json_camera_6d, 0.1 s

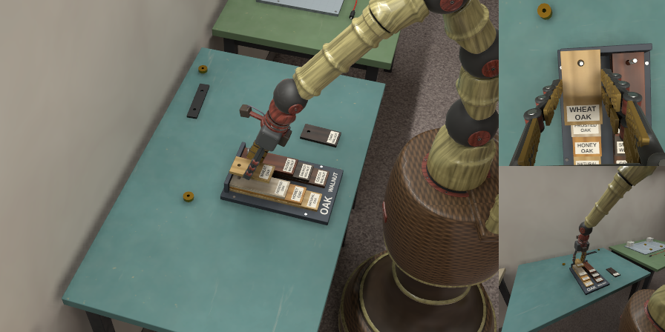R 9 -4 1819, -32 57 76, 31 -70 65, 56. Base. Camera 1487, -1 -65 -76
{"arm": {"position": [0.009, -0.004, 1.819], "rotation": [-0.897, -0.439, -0.045, 0.308, -0.696, 0.649], "gripper": 0.056}, "base": [0.000, 0.000, 0.000]}

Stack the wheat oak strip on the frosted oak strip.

{"arm": {"position": [0.008, -0.003, 1.820], "rotation": [-0.897, -0.439, -0.045, 0.308, -0.696, 0.649], "gripper": 0.046}, "base": [0.000, 0.000, 0.000]}
